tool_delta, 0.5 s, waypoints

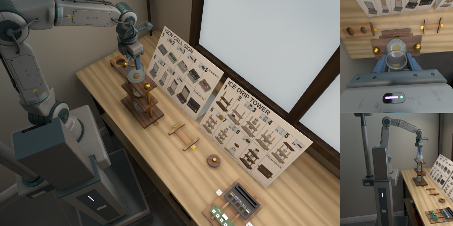R -156 746 725, 1 100 1, 63 0 -77, 55. Base. Camera 1095, -1 84 54, 100 1 0

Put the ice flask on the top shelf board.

R500500500500500500520 B500500500
